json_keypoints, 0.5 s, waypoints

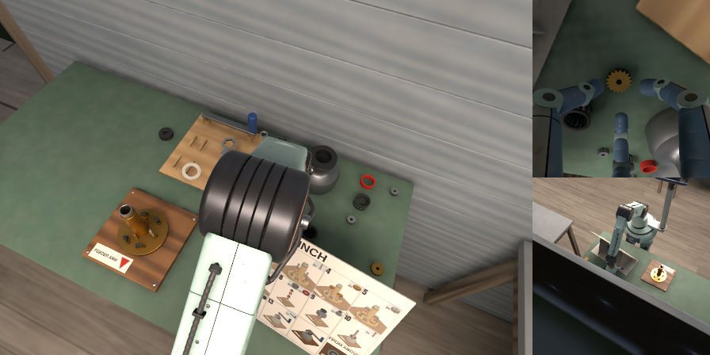R 531 40 59, 7 0 -100, 100 1 7, 47, tips 0 -31 147, 27 16 146, -27 16 146. Base. Camera 144 -37 867, 48 18 -86, 40 -92 4
{"arm": {"points": [522.1, 40.5, 179.1, 497.6, 40.1, 57.0, 564.1, 40.6, 61.9], "thumb": [0.0, -31.2, 146.6], "index": [27.1, 15.7, 146.3], "middle": [-27.2, 15.6, 146.5]}, "base": [0.0, 0.0, 0.000]}

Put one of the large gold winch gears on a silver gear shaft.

{"arm": {"points": [521.6, 39.1, 136.4, 497.9, 39.0, 14.2, 564.4, 38.9, 19.4], "thumb": [0.0, -31.3, 146.6], "index": [27.3, 15.7, 146.3], "middle": [-27.3, 15.5, 146.4]}, "base": [-0.2, 0.1, 0.000]}
